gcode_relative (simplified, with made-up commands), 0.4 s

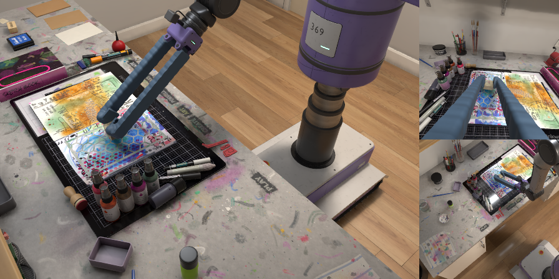R 850 -75 841, 79 -5 -61, -7 -100 0, 33. Camera 1107 657 1506, -44 -56 -70, -79 61 0

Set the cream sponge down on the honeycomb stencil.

G91 G1 X2.5 Y-1.9 Z-25.1 A0.1 B-0.1 C-0.2 S32.2
